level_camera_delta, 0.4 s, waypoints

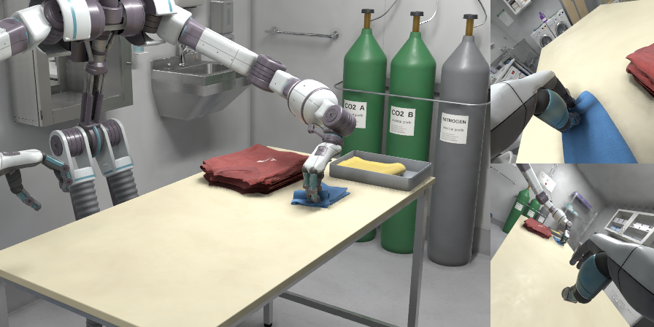R -488 580 1642, 44 87 23, 77 -50 41, 60, tips 21 18 153, 30 98 155, 6 98 155. L 216 736 2062, -1 100 -2, 53 2 85, 4, tips 25 -41 154, 30 -66 156, 6 -64 153. Base. Camera 764, 0 29 96, 100 0 0

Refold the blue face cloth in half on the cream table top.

R500500500500500500501t500500500i500500500m500499500 L500498500500500500496t498480493i499515495m500503499 B500500500
